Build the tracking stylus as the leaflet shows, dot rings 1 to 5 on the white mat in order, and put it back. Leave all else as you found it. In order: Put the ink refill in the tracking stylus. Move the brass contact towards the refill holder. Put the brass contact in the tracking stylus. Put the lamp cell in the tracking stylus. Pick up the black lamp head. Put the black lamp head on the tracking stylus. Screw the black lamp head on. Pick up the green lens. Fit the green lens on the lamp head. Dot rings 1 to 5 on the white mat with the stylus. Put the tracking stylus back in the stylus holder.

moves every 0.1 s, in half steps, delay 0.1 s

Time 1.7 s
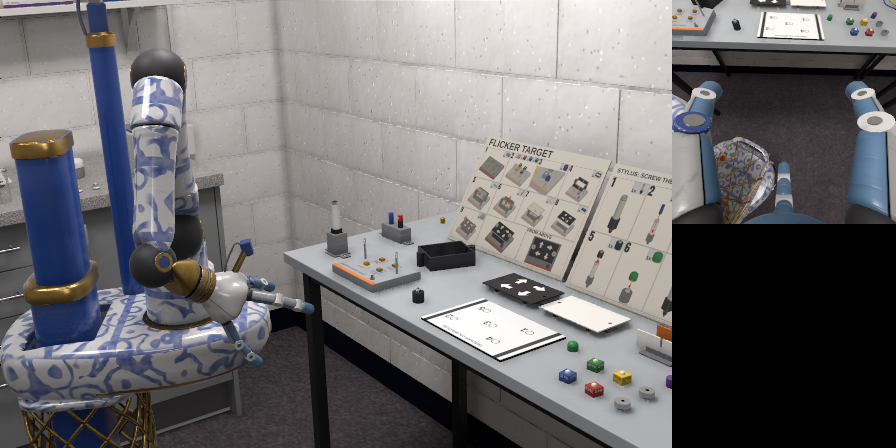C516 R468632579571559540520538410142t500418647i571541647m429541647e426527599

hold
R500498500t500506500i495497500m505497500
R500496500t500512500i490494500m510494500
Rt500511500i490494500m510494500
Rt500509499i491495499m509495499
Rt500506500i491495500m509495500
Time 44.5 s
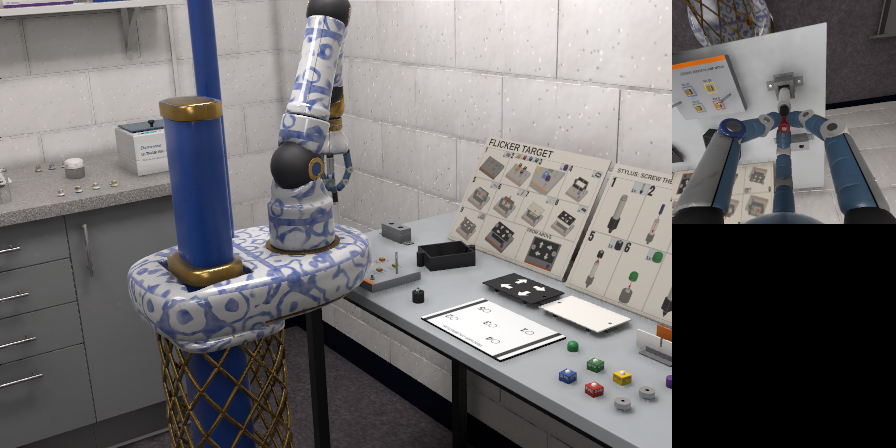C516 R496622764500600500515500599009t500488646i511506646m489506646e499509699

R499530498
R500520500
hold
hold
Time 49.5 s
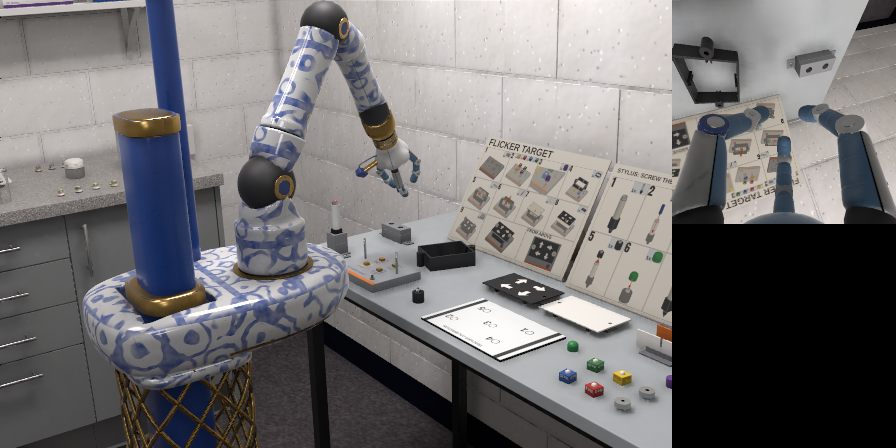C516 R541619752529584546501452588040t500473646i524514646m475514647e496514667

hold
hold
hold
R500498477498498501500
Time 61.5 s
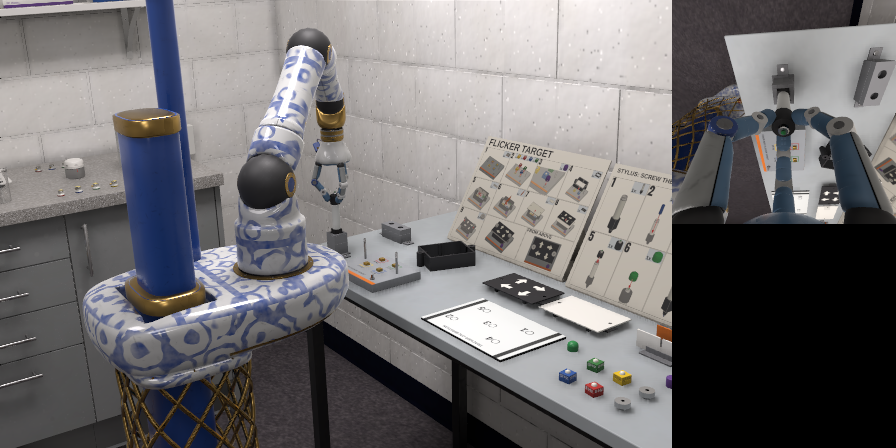C516 R497628763500600500599500485021t500481646i516509646m484508646e487528692

R500504500499614498500
R500504500499616498500
R500504500499614498500t501513494i486490492
R500504500499606498500
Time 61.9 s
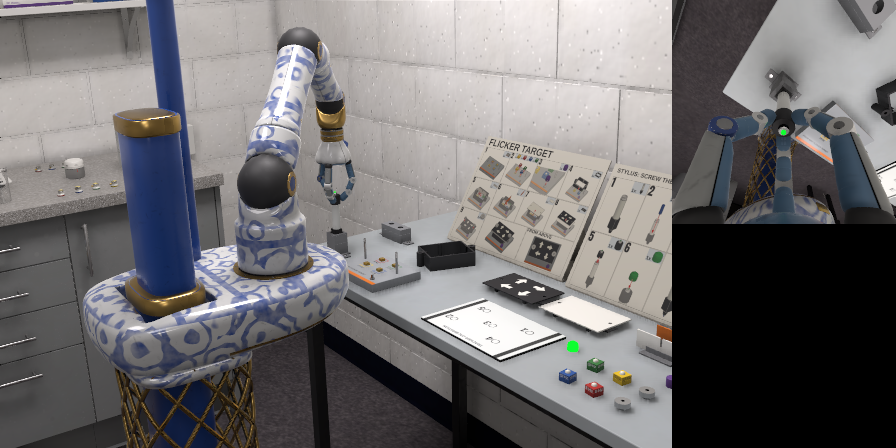C516 R497628763500600500557500418021t500481646i516509646m484508646e481527693

R500504500500570500500
hold
hold
hold
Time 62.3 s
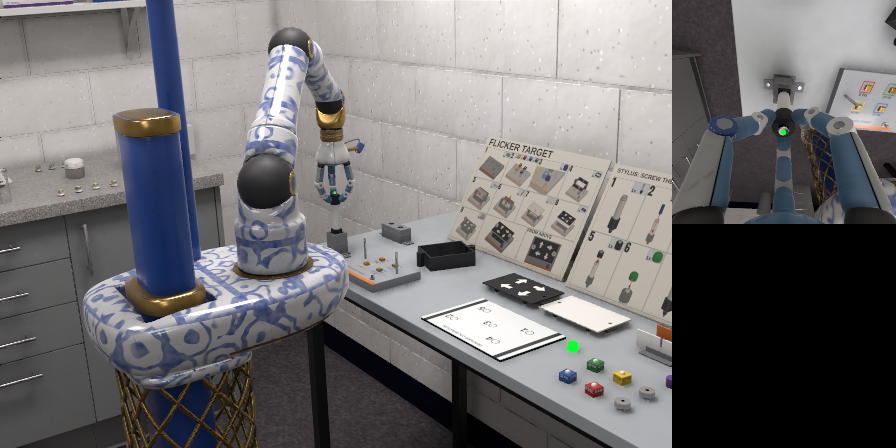C516 R497628763500600500511500401021t500481646i516509646m484508646e477527694

R500504500500504500500t500507497i493495496m507495496
Rt500499500i499500500m501500500
R502504499500496500500i501500500m499500500
R502504499500480500500t500499500i501501500m499500500
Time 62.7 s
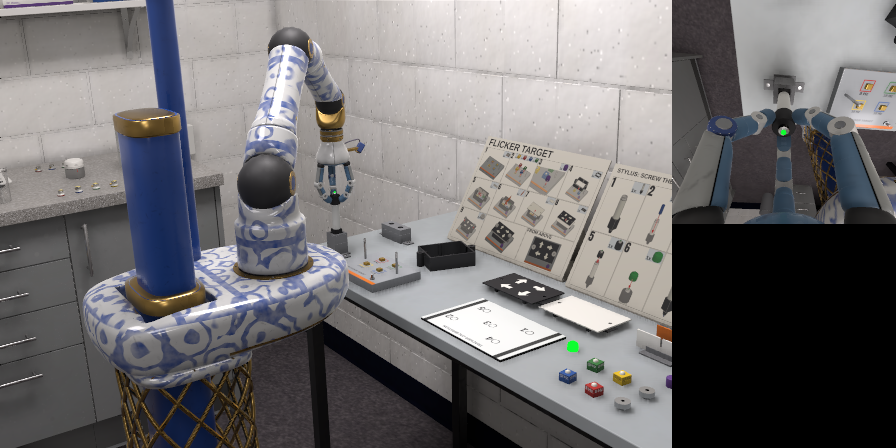C516 R497628763500600500510500400023t500480646i517510646m484509646e477527694

R503504501500446500500t500498500i502501500m498501500
R502502499500412500500t500497500i502501500m498501500
R500500500500394500500t500496500i503501500m497502500
R500498500500390500500t500499500
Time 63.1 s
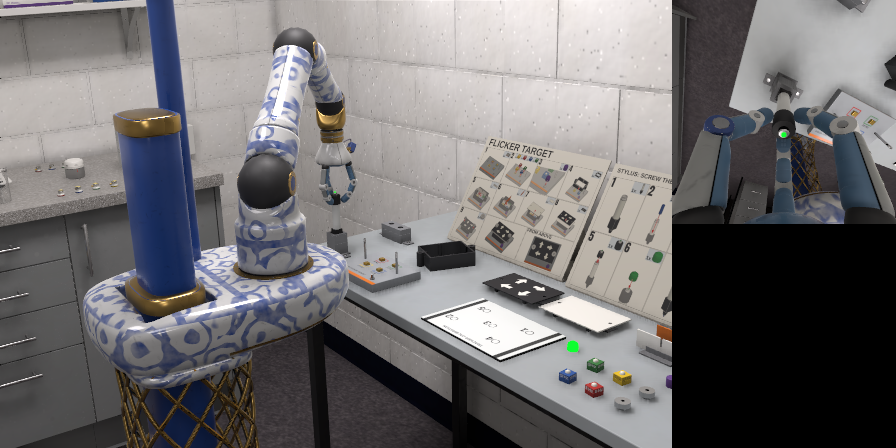C516 R497628763500600500553500415028t500477646i519511646m481510647e480527693

R503500501500390500500t500499500i502501500m497502500
R503500501501390502500
R500500500501388502500i501501500e536508493
R500500500501388502500
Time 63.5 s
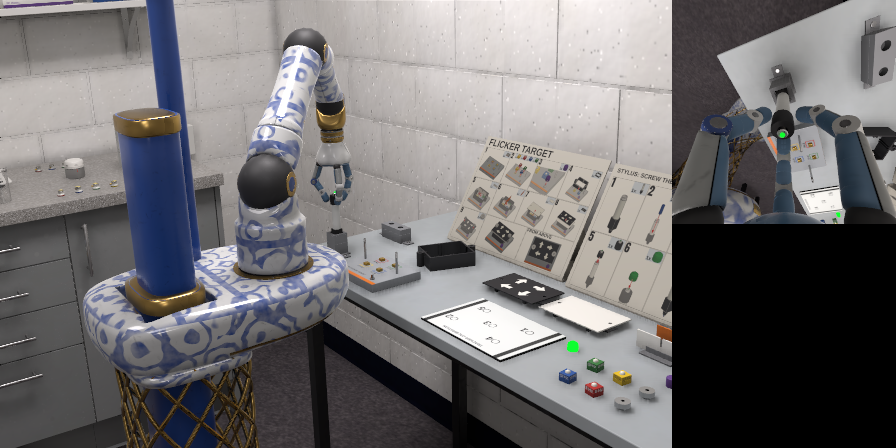C516 R497628764500600500598500479033t500475646i521512646m478512647e485528692

R500500500500390500500
R501498502500390500500
R500498500500390500500
R500500500499390503500
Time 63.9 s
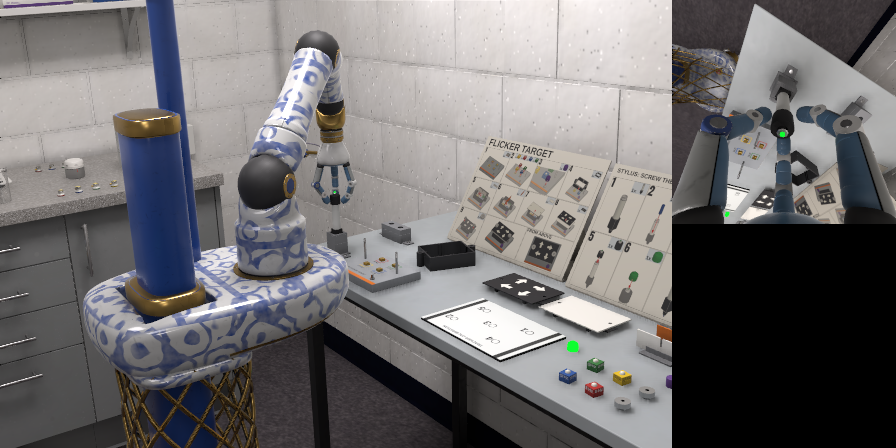C516 R497628764500600500583499556034t500475646i522512646m478512647e491529691

R500500500499390503500
R501500502501390502500
R500500500500390500500e533514496
R498500501500390500500
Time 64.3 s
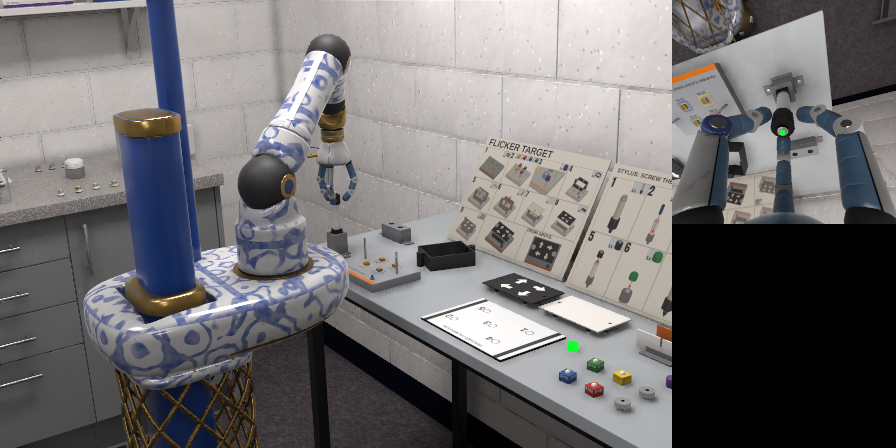C516 R497628764500600500518500598034t500475646i522512646m478512647e497531690

R498500501500390500500
R497500499501390502500
R500500500501390502500
R500500500500390500500
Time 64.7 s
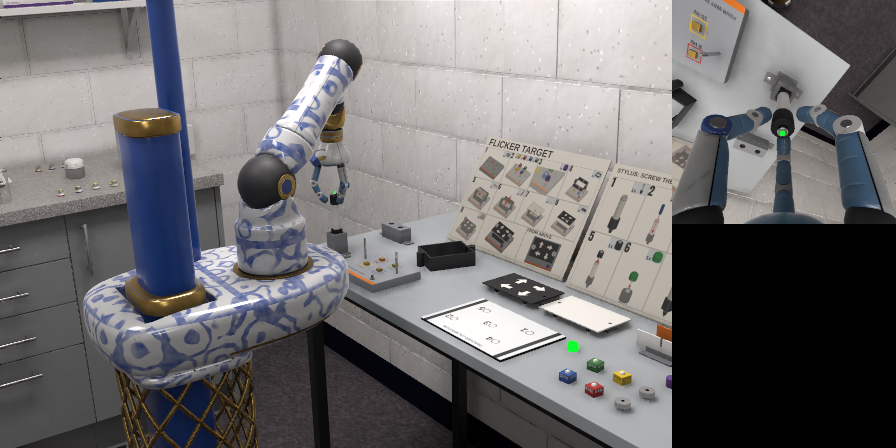C516 R497628764500600500442500582034t500475646i522512646m478512647e503534689

R500500500500390500500
R497500499500390500500
R499500498500390500500e529524498
R499500498500390500500
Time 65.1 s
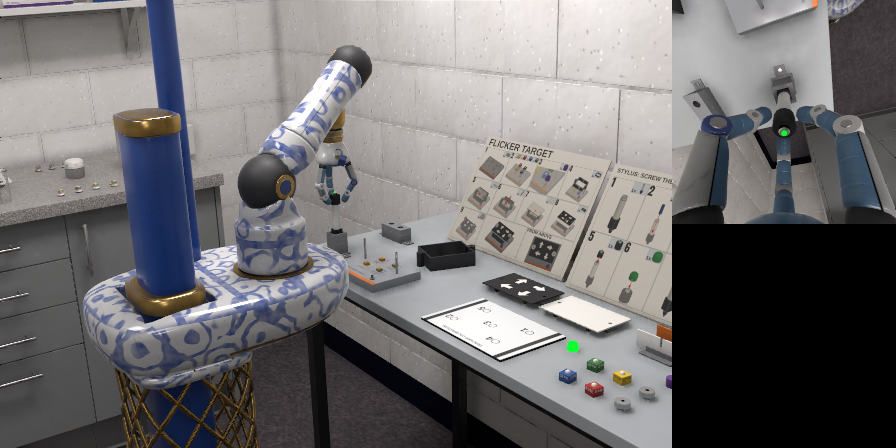C516 R497628764500600500401500516034t500475646i522512646m478512647e508538688

R501500497500390500500
R499500498500390500500
R500500500498388501500
R500500500498390501500t500502500i498499500m503499500
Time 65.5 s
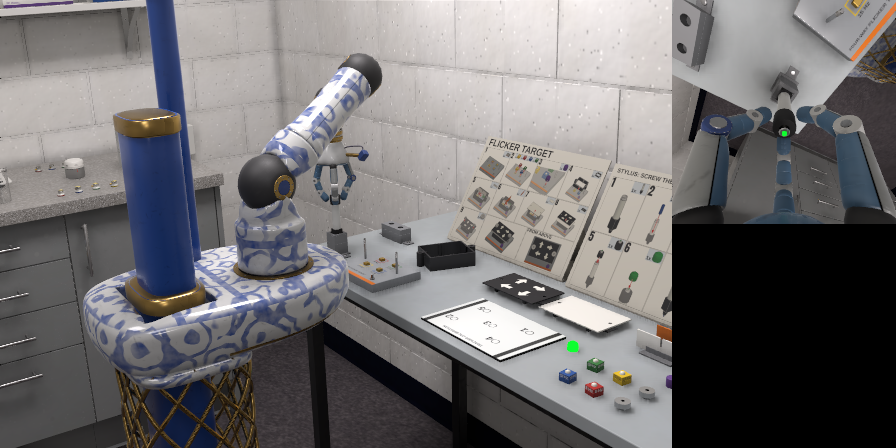C516 R497628764500600500420500440034t500475646i522512646m478512647e513542688

R502500499501390502500t500504500i496498500m504498500e523524498
R501500497501396502500i496498500m504498500
R500500500500426500500t500504500i496498500m504498500
R500498500500462500500t500504500i496498500m504498500
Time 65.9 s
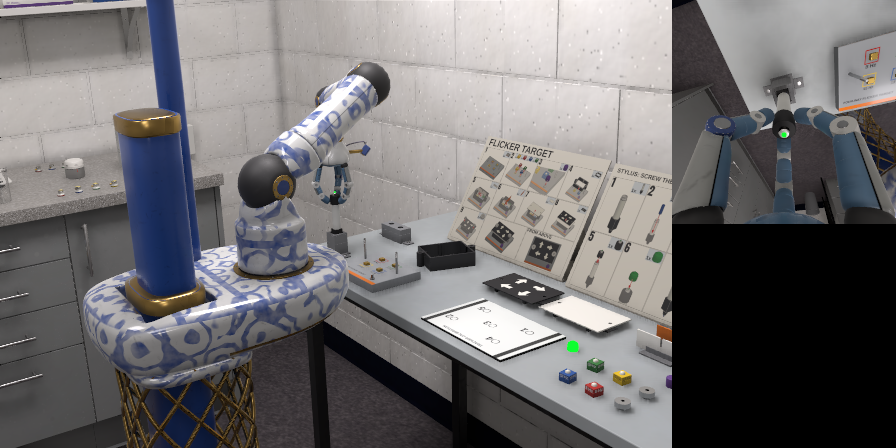C516 R497628763500600500483500402027t500479646i518511647m482511647e517547687

R500498500500484500500t500504500i496497500m502499500
Rt500502499i496497498m504498498
R498500501500512500500t500506496i490494494m511494494
R498500501500534500500t500511494i485491491m517491491
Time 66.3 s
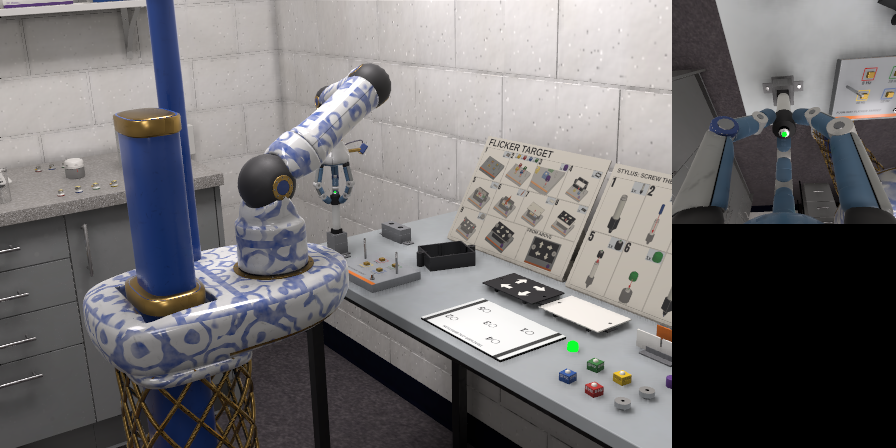C516 R497628763500600499493499400023t500480647i517510647m483510647e518548687

R500500500502568499500t500512494i485491491e493490498
R500500500502598499500
R500498500500614500500m515491492
R500498500500618500500
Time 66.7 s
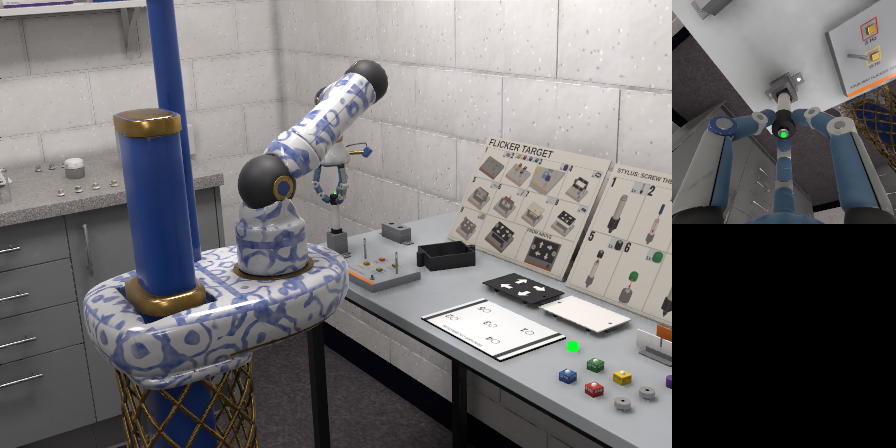C516 R497629764500600500443500418021t500481646i516509646m484509646e516546687

R500500500499618498500i485492492
R500500500499618498500e480480503
R499498503500616500500
R501500502500616500500
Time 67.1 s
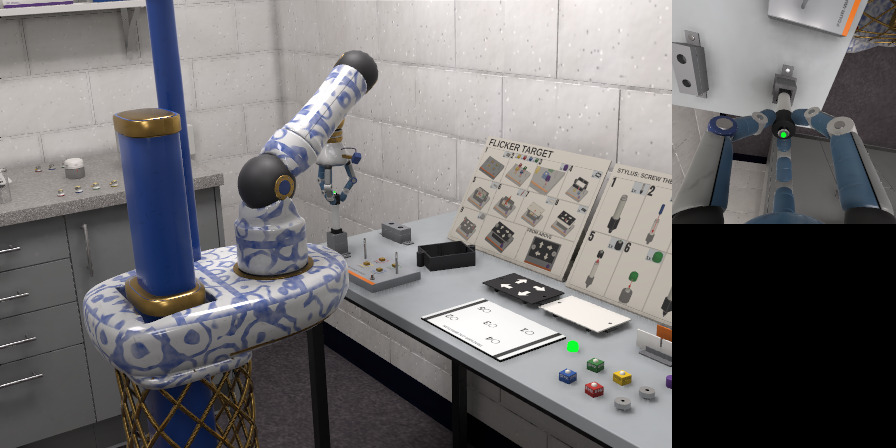C516 R497629764500600500401500489021t500481646i516509646m484509646e511541688

R500500500500618500500
R502498499499618498500
R503500501499616498500
R501500502500618500500e475486503
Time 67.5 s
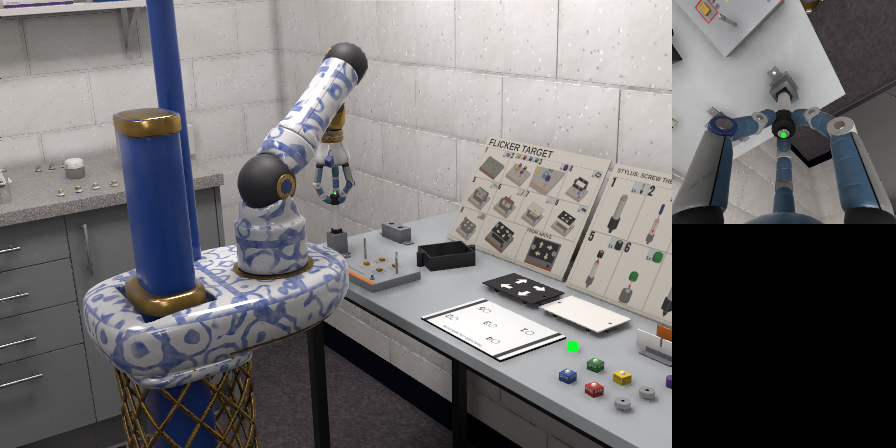C516 R497629764500600500426500567021t500481646i516509646m484509646e506536689

R502500499500618500500
R502500499499618498500
R502500499499616498500
R502500499500616500500
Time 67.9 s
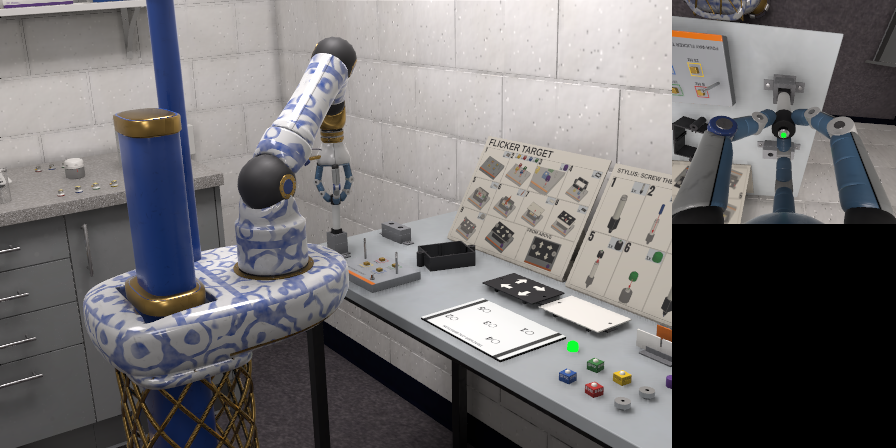C516 R497629764500600500501500600021t500481645i516509646m484509646e500533690

R501500497500618500500e477488502
R500500500499618498500
R499500498499618498500
R501500497501616497500
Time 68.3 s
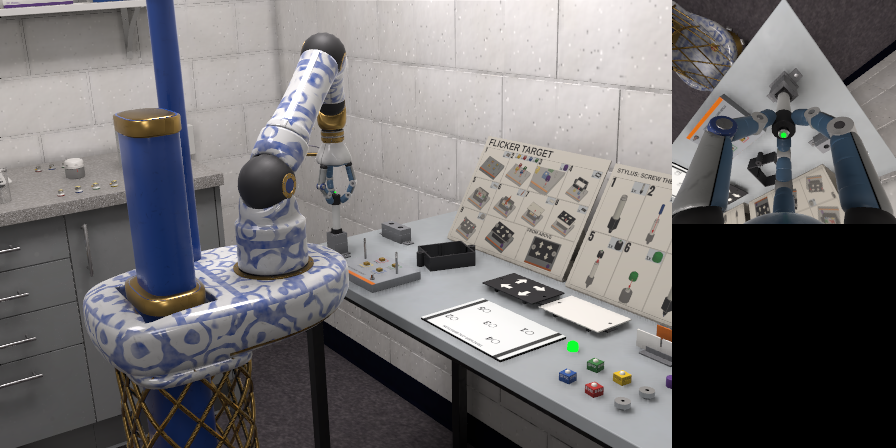C516 R497629764500600500576501565021t500481645i516509646m484509646e494531691

R501500497501616497500
R500500500499616498500
R500500500500618500500m514490492
R499500498500618500500
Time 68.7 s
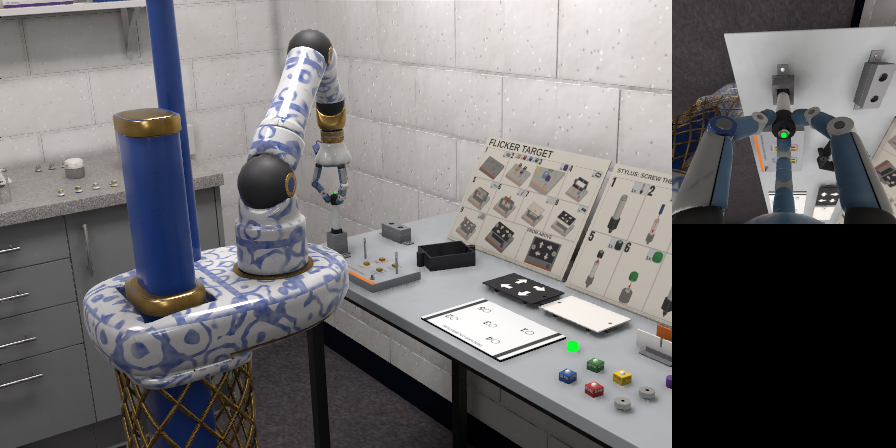C516 R497629764500600500599500487021t500481645i516509646m484509646e488529692

R499500498499616498500e476496505
R498500501499616498500
R500500500499618498500
R499500498499610498500
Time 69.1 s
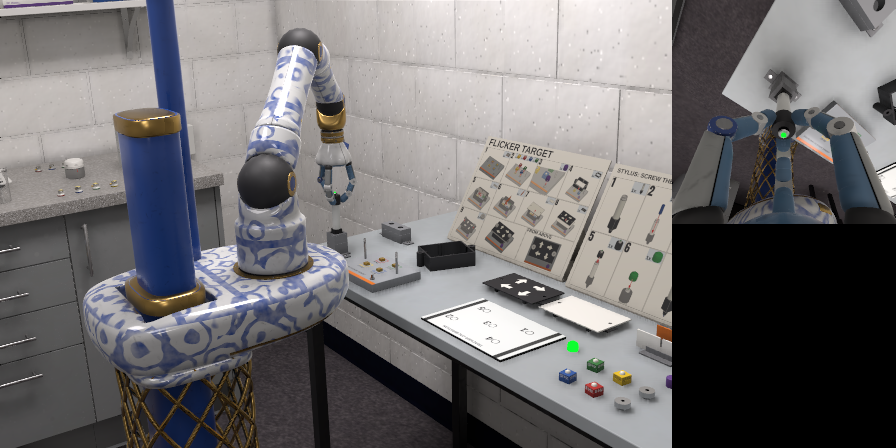C516 R497629763500600500556500417021t500481645i516509646m484509646e482528693

R500500500500570500500
R500500500500526500500
hold
hold
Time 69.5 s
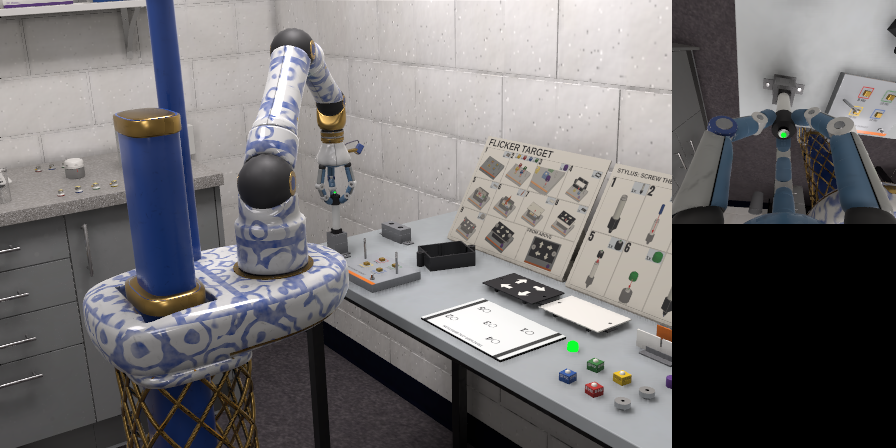C516 R497629763500600500517500401021t500481645i516509646m484509646e478528694

R500500500500502500500t500509496i489494494m511493494
R500500500500504500500t500503499i496498498m504497498
R500500500500496500500t500499500i501500500m499500500
R500500500500478500500t500499500i501500500m499500500
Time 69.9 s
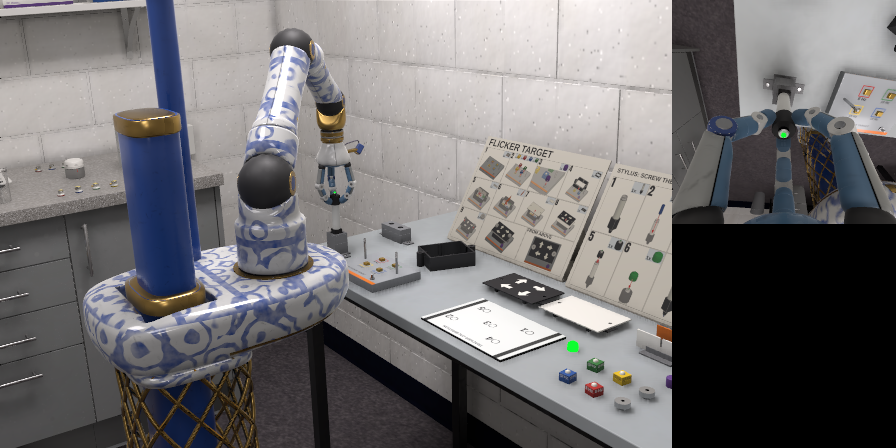C516 R497629763500600500516500401023t500480646i517510646m483509646e478528694

R502500499500442500500t500498500i501501500m499501500
R502500499500406500500t500498500i502501500m498501500
R502500499500386500500t500497500i503501500m498502500
R500500500501382502500t500499500i502501500
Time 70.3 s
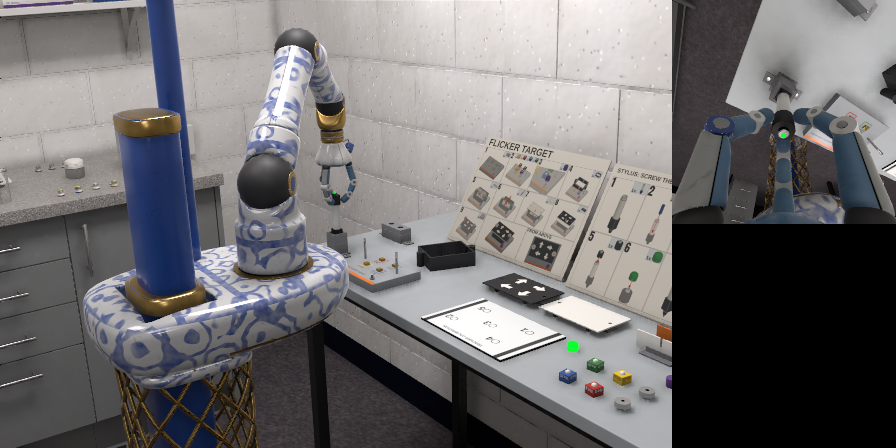C516 R497629763500600499560499420028t500478646i518511646m481510646e481528693

R500500500501384502500t500499500i502501500m498502500
R500498500501384502500t500499500i502501500e535506491
R500498500501384502500
R503500501501382502500t500499500
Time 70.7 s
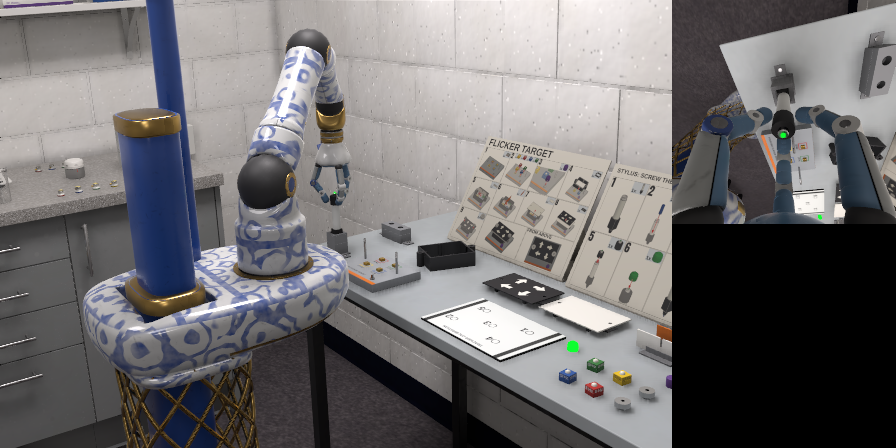C516 R497629763500600500600500493033t500476646i521512646m479512647e487528692

R501500502500384500500
R501500502500384500500
R500500500501384502500
R500500500499384503500
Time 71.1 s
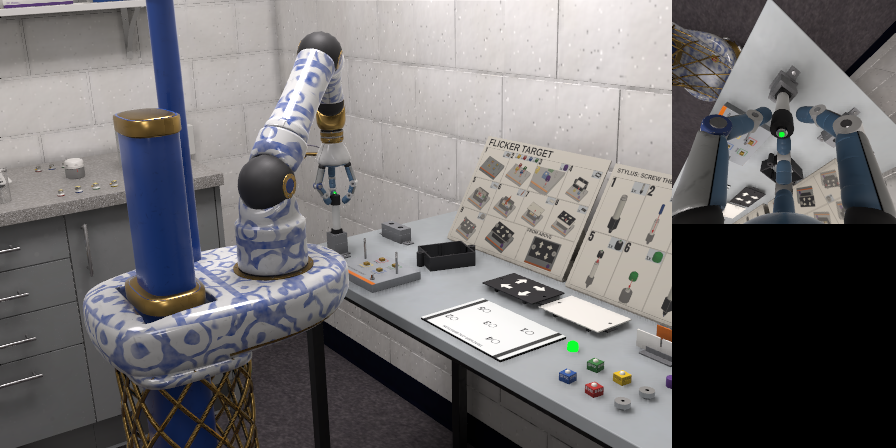C516 R497629764501600500572500570034t500475646i522512646m478512647e493530691

R498498501501384502500e535514496
R498498501500382500500
R500500500500382500500
R500500500500384500500
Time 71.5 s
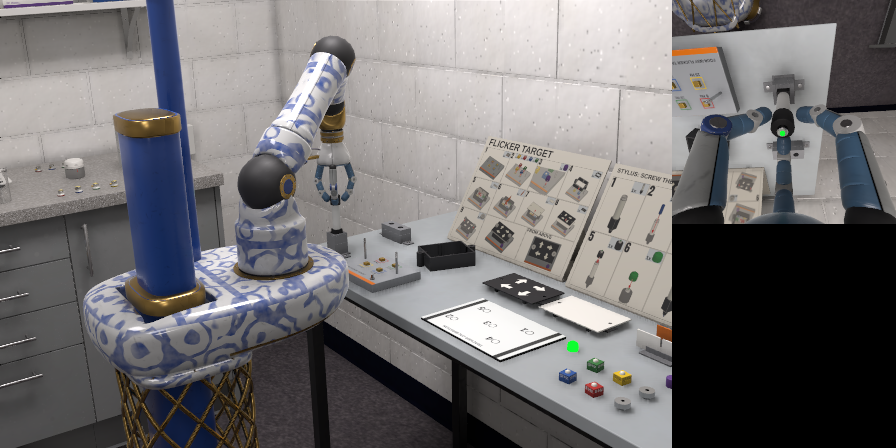C516 R497629764500600500495500600034t500475646i522512646m478512647e499532690

R500500500499384503500
R500500500499384503500
R499500498500384500500e531520497
R497500499502384499500
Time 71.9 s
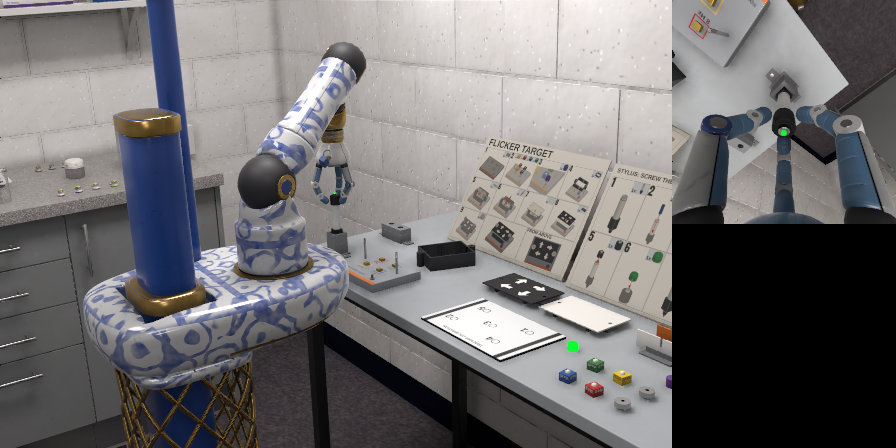C516 R497629764500600500423500563034t500475646i522512646m478512647e505536689

R497500499500382500500
R500500500500382500500
R502500499500384500500
R499500498501384502500
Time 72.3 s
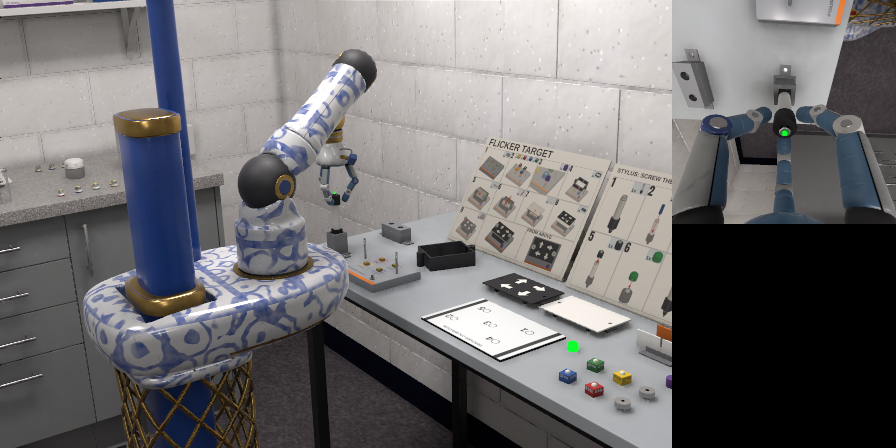C516 R497629764500600500401500484034t500475646i522512646m478512647e510540688

R499500498498384501500e526528496
R499500498500382500500t500501500i498499500m502499500
R502500499500384500500t500504500i496498500m504498500
R501500497501390502500m504498500
